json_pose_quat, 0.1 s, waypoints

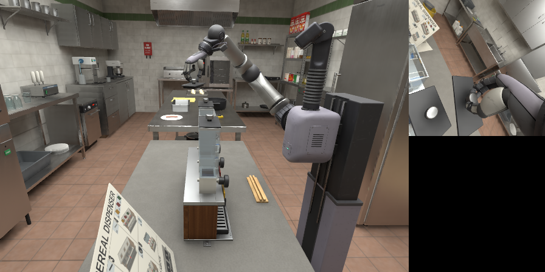R 515 -78 475, 0 0 -100, 95 32 0, 16, tips 12 25 104, 20 53 105, 5 54 105, -9 35 47. Base. Camera 499 875 563, -3 -94 -33, -100 3 2
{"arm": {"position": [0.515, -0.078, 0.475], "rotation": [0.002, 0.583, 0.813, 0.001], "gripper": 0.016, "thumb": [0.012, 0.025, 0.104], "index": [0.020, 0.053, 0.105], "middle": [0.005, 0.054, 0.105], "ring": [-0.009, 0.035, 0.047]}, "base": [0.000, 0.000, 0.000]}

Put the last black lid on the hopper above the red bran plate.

{"arm": {"position": [0.484, 0.016, 0.462], "rotation": [-0.001, 0.485, 0.875, 0.001], "gripper": 0.002, "thumb": [0.014, 0.037, 0.101], "index": [0.019, 0.047, 0.103], "middle": [0.005, 0.048, 0.102], "ring": [-0.009, 0.035, 0.048]}}
